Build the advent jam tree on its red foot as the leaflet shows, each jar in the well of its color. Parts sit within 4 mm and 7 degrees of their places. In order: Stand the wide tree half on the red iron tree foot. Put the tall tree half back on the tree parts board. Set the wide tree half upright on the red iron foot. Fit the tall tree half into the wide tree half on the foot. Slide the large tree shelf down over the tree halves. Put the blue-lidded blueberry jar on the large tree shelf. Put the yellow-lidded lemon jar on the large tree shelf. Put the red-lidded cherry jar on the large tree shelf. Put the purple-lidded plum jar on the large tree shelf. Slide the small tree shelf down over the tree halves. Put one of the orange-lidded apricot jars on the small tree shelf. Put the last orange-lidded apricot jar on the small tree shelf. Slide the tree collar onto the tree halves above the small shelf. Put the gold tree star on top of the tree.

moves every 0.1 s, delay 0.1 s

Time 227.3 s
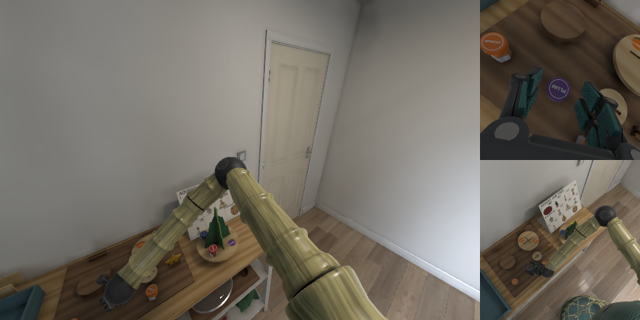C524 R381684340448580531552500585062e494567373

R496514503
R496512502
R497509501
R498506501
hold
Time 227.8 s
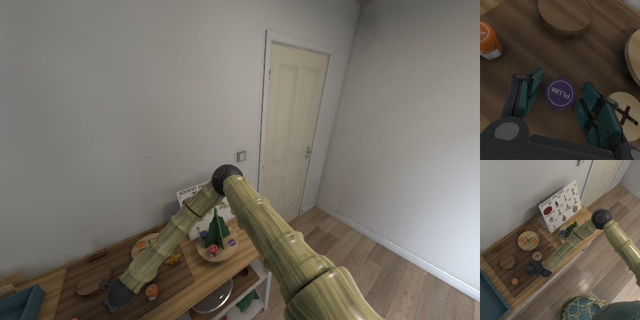C524 R378692341448580531553501585062e491573372

hold
R500499499500500500469
hold
hold
hold
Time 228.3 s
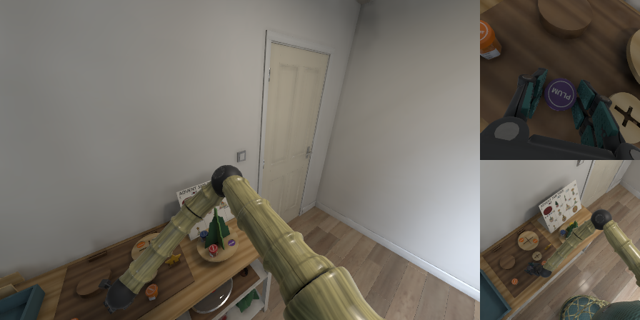C524 R378692341448580531553501585042e491574372

hold
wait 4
R500497500e502501501
R500494500
R500487500
R500481500
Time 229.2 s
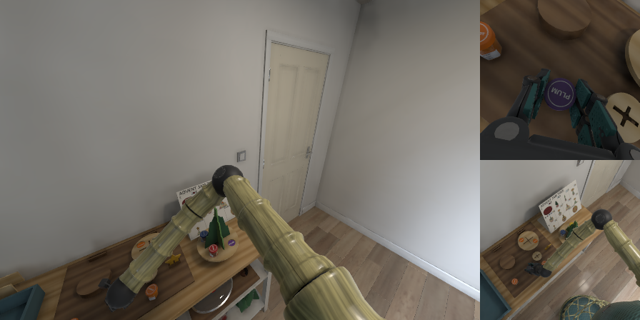C524 R378691341448580531553501585042e491574372

R500475499e503480499
R500473499e504480499
R500478500e505483500
R500487500
R500494500
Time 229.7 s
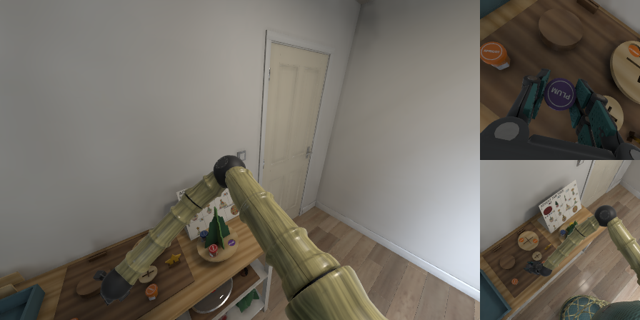C524 R378679341448580531552501585042e493564372

R499498500
hold
hold
R503495501
R507490503
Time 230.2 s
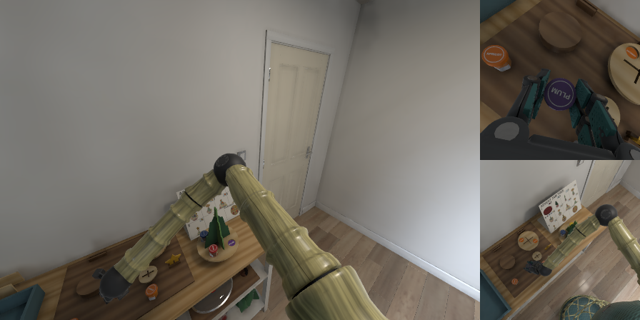C524 R378678341448580531552501585042e493562372

R512481507
R518473509500501500500e524478506
R526465513e532472506
R533459517500502500500e541465506
R539457519e547462504
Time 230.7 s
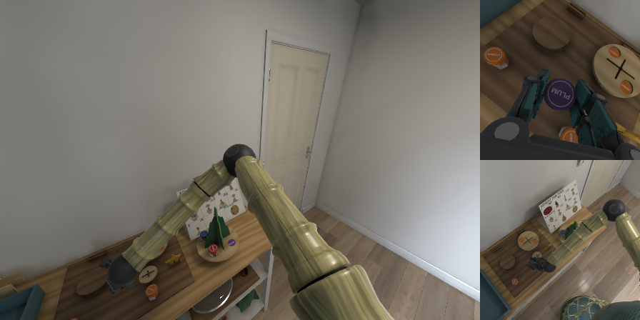C524 R386666346448580532553501585042e504553374

R543458520500502499500e551463502
R545461521500503499500e555467501
R547464522e558469498
R550468524500502500500e561473496
R553473524500503500500e564478495
